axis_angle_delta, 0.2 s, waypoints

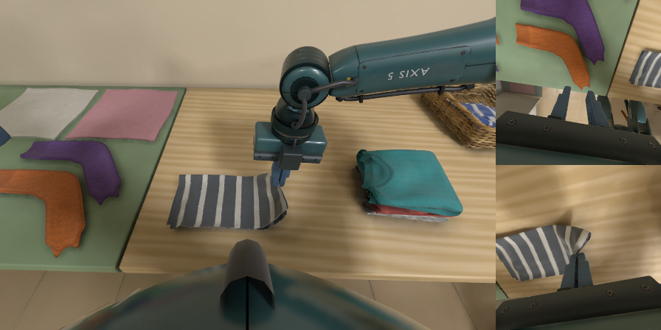R 391 -60 73, -1 7 -100, -1 -100 -7, 2. L 360 371 213, -1 1 -100, -9 -100 -1, 28. Base. Head 0 48. Camera 108 0 430, 67 0 -74, 0 -100 0

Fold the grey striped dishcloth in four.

right position: 0.0 0.3 0.5; rotation: -0.92 0.34 -0.22 0.3; gripper: 0.0
left position: 0.0 0.0 0.0
